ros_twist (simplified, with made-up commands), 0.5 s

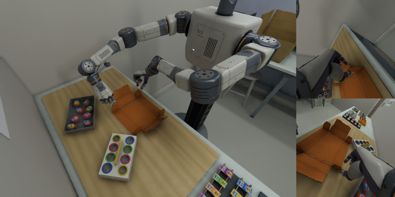R 619 -177 100, -14 -1 -99, -9 100 0, 14, tips 15 27 124, 15 67 126, 7 44 74, -10 41 66, -21 39 60. L 410 -196 100, 34 3 -94, -9 100 0, 12, tips 15 -27 124, 15 -66 126, 7 -43 74, -10 -40 66, -22 -39 59. Base. Camera 790 381 688, -43 -55 -71, -80 60 2

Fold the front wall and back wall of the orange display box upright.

right_twist: {linear: {x: -0.001, y: 0.001, z: -0.013}, angular: {x: 0.00, y: 0.00, z: 0.00}}
right_gripper: {position: 0.014}
right_thumb: {thumb_x: 0.000, thumb_y: 0.000, thumb_z: 0.000}
right_index: {index_x: 0.000, index_y: 0.000, index_z: 0.000}
right_middle: {middle_x: 0.000, middle_y: 0.000, middle_z: 0.000}
right_ring: {ring_x: 0.000, ring_y: 0.000, ring_z: 0.000}
right_little: {little_x: 0.000, little_y: 0.000, little_z: 0.000}
left_twist: {linear: {x: -0.001, y: 0.001, z: -0.015}, angular: {x: 0.01, y: 0.00, z: 0.00}}
left_gripper: {position: 0.012}
left_thumb: {thumb_x: 0.000, thumb_y: 0.000, thumb_z: 0.000}
left_index: {index_x: 0.000, index_y: 0.000, index_z: 0.000}
left_middle: {middle_x: 0.000, middle_y: 0.000, middle_z: 0.000}
left_ring: {ring_x: 0.000, ring_y: 0.000, ring_z: 0.000}
left_little: {little_x: 0.000, little_y: 0.000, little_z: 0.000}
cmd_vel: {linear: {x: 0.000, y: 0.000}, angular: {z: 0.000}}
